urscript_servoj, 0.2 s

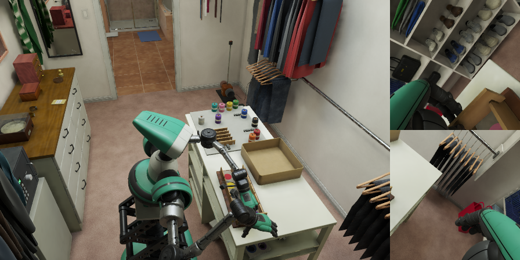R joints -61 77 117 108 97 -95 6, 377 -491 284, 0 0 -100, 100 0 0, 96, tips 15 -12 123, 21 106 124, 4 106 125, -13 107 122, -28 104 102. L joints 103 -3 -91 80 86 -46 -16, 462 -266 69, 25 -10 -96, 9 99 -8, 2, tips 14 -38 124, 24 -55 126, 6 -56 126, -10 -43 56, -22 -42 51. Torso joints 167. Base. Camera -29 -1063 1293, 19 78 -60, 97 -24 0
servoj([-1.0575, 1.3357, 2.0350, 1.8876, 1.6848, -1.6546, 0.1060]) # right
rq_move(0) # right
set_thumb([0.015, -0.012, 0.123]) # right
set_index([0.021, 0.106, 0.124]) # right
set_middle([0.004, 0.106, 0.125]) # right
set_ring([-0.013, 0.107, 0.122]) # right
set_little([-0.028, 0.104, 0.102]) # right
servoj([1.7975, -0.0487, -1.5855, 1.3899, 1.4976, -0.7952, -0.2757]) # left
rq_move(249) # left
set_thumb([0.014, -0.038, 0.124]) # left
set_index([0.024, -0.055, 0.126]) # left
set_middle([0.006, -0.056, 0.126]) # left
set_ring([-0.010, -0.043, 0.056]) # left
set_little([-0.022, -0.042, 0.051]) # left
set_torso([0.167])
set_base([0.000, 0.000, 0.0000])

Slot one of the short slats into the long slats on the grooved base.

servoj([-1.0576, 1.3369, 2.0350, 1.8858, 1.6845, -1.6548, 0.1054]) # right
servoj([1.7939, -0.0498, -1.5881, 1.3879, 1.4976, -0.7938, -0.2778]) # left
rq_move(237) # left
set_thumb([0.014, -0.035, 0.124]) # left
set_index([0.024, -0.057, 0.126]) # left
set_middle([0.006, -0.057, 0.126]) # left
